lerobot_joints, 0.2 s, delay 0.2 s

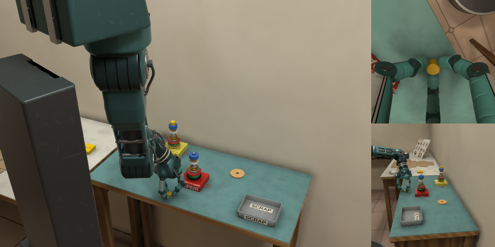R joints -48 14 64 -41 -80 -83, 375 227 16, 0 0 -100, -75 66 0, 18, tips 0 -18 152, 15 9 153, -15 9 152. Torso joints 825. Base. Camera -330 -638 949, 59 64 -50, 73 -68 -2
{"j1.pos": -48.4, "j2.pos": 14.1, "j3.pos": 63.7, "j4.pos": -40.5, "j5.pos": -80.4, "j6.pos": -82.6, "grip.pos": 12, "thumb_x.pos": 0.0, "thumb_y.pos": -17.5, "thumb_z.pos": 151.7, "index_x.pos": 15.3, "index_y.pos": 8.8, "index_z.pos": 152.6, "middle_x.pos": -14.8, "middle_y.pos": 8.5, "middle_z.pos": 152.3, "t1.pos": 824.5, "forward.pos": 0.0, "left.pos": 0.0, "turn_left.pos": 0.0}

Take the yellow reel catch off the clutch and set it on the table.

{"j1.pos": -48.3, "j2.pos": 11.9, "j3.pos": 71.6, "j4.pos": -40.2, "j5.pos": -82.2, "j6.pos": -89.3, "grip.pos": 32, "thumb_x.pos": 0.0, "thumb_y.pos": -31.8, "thumb_z.pos": 152.4, "index_x.pos": 28.3, "index_y.pos": 16.4, "index_z.pos": 152.2, "middle_x.pos": -27.3, "middle_y.pos": 15.9, "middle_z.pos": 152.1, "t1.pos": 824.6, "forward.pos": 0.0, "left.pos": 0.0, "turn_left.pos": 0.0}
